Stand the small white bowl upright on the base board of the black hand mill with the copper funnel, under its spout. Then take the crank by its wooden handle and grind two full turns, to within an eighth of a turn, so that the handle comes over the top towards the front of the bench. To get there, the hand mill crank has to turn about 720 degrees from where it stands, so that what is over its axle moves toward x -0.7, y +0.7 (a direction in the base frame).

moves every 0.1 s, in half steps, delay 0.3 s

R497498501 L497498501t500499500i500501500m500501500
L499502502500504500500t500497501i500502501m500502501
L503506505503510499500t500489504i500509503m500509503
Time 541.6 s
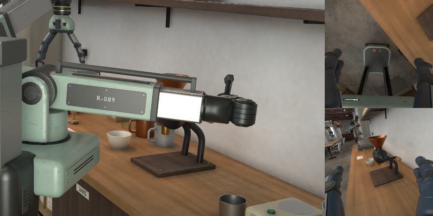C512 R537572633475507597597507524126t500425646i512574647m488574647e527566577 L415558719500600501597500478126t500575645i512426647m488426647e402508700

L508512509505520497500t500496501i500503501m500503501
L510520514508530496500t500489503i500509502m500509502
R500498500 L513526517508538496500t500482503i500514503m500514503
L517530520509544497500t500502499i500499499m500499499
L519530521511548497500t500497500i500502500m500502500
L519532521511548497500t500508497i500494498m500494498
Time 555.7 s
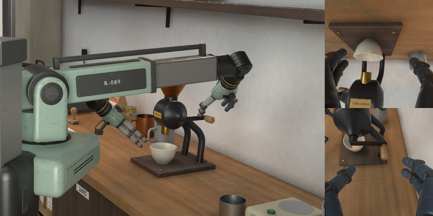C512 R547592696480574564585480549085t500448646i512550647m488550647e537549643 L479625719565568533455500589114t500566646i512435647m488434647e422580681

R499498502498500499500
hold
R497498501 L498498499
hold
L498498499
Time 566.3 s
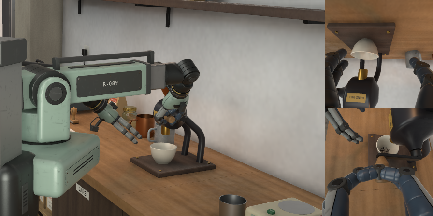C512 R509604688481577561583479552000t500486640i512481609m488512648e499558637 L476623720565568533455500589114t500566646i512435647m488434647e418578683

R563572539t500500497i500502502
R573556547t500502499i500506507m500498499
R582536552i500507509
R587516555t500505501i500507511
R589494556t500506500i500508511
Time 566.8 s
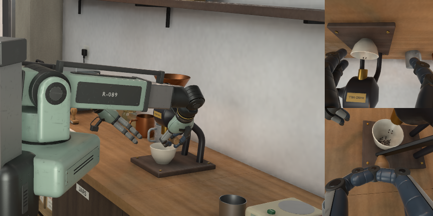C512 R516623692481577561583479552000t500486637i512476601m488508647e507573641 L476623720565568533455500589114t500566646i512435647m488434647e418578683

R586474553t500506499i500507510
R581454549
R572436544
R559422538
R545414529t500494501i500499497
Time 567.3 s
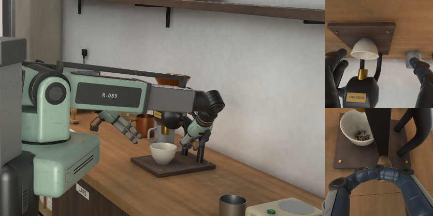C512 R533626703481577561583479552000t500491638i512480608m488513648e524576652 L476623720565568533455500589114t500566646i512435647m488434647e418578683

R529418520t500493499i500498495
R514428509t500492499i500497494
R501446503t500496498i500498497
R496464499t500503497i500500501
R494482498t500506500i500501503
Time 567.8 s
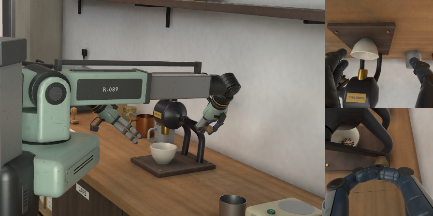C512 R544612710481577561583479552000t500485639i512479606m488511647e534564659 L476623720565568533455500589114t500566646i512435647m488434647e418578683

R494492498
R494494498t500509501i500501502
Rt500512499
Rt500514496
Rt500514494
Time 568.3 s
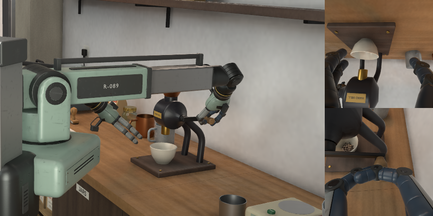C512 R545606711481577561583479552000t500484638i512478605m488513648e535559660 L476623720565568533455500589114t500566646i512435647m488434647e418578683

R499496502t500510495
Rt500505496
hold
Rt500487501m500510500
Rt500484504
